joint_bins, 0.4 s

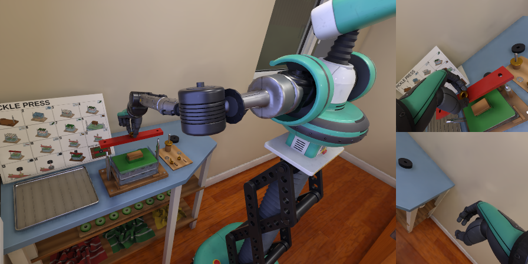R joints 81 65 -112 115 -145 43 -113, 445 -217 154, 0 0 -100, 98 18 0, 18, tips 15 30 125, 24 63 125, 6 63 126, -10 40 66, -21 39 60. L joints 96 90 -116 100 80 -33 10, 450 465 213, 1 1 -100, -100 8 -1, 16, tips 15 -31 124, 23 -61 125, 6 -63 126, -10 -43 56, -22 -41 51. Torso joints 426. Base. Camera -254 808 718, 60 -61 -52, -63 -76 15

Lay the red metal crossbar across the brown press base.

128 129 128 129 127 129 129 47 128 128 128 128 128 128 128 128 128 128 128 128 128 128 128 127 130 128 129 128 129 128 4 128 128 128 128 128 128 128 128 128 128 128 128 128 128 128 128 128 128 128
